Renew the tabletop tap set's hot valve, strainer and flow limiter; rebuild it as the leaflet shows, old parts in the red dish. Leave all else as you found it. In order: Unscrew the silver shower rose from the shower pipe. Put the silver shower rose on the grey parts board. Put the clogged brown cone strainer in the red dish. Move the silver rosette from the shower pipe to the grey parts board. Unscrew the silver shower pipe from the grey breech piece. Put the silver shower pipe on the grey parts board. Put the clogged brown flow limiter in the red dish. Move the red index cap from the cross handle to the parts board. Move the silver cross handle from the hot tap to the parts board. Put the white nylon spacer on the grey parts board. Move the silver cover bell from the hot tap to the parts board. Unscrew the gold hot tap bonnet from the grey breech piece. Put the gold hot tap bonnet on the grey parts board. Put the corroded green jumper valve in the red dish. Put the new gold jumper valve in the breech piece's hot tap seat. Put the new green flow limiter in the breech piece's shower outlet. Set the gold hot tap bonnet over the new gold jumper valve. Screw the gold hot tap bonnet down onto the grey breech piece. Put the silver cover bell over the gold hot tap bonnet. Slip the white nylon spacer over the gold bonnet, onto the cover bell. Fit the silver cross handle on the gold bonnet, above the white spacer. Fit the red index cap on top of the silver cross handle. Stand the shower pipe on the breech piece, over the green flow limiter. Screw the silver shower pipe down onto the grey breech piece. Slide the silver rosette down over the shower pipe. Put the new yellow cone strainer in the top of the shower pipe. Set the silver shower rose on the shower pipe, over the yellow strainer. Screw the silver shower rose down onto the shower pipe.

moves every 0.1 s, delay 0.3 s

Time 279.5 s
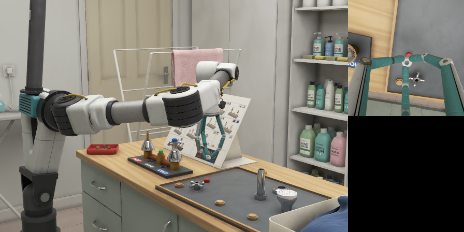C510 R528610671501600500528500404015t500490698i510508698m484508700e505553585

R442467569
R443471569
R443480569
R443489569
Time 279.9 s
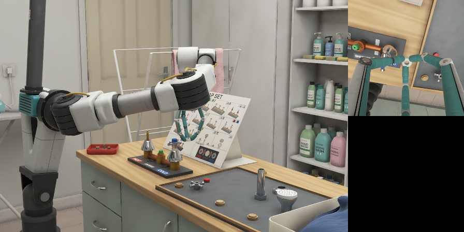C510 R512599693501600499528499404015t500490698i510508698m484508700e511544604

R443498569e493487573
R443505568e490491571
R447509564t499511496m525490490e487494567
R452511557e486497559
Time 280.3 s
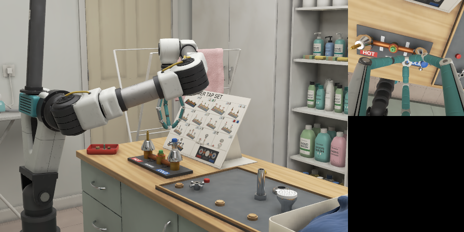C510 R495593715501600499528499404015t500490698i511508698m484509700e511537627

R463512544
R474510531
R484507517
hold
